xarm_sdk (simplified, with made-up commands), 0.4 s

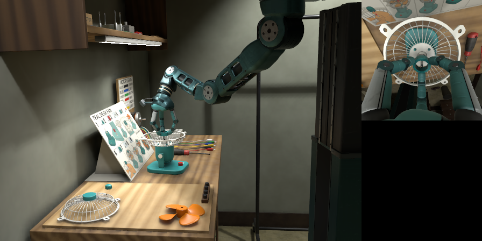R 464 -375 168, 0 0 -100, -74 -68 0, 34, tips 0 -26 152, 23 13 152, -21 12 152. Base. Camera 383 1102 495, 1 -98 -19, -100 0 -3
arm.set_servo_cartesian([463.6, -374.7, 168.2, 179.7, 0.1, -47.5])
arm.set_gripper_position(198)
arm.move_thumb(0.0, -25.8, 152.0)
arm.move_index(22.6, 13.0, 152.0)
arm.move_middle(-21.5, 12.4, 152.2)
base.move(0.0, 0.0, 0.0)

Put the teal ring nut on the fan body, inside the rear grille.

arm.set_servo_cartesian([463.8, -375.6, 145.9, 179.8, 0.1, -32.6])
arm.set_gripper_position(112)
arm.move_thumb(0.0, -15.7, 148.3)
arm.move_index(10.6, 4.0, 147.0)
arm.move_middle(-8.4, 4.4, 146.2)
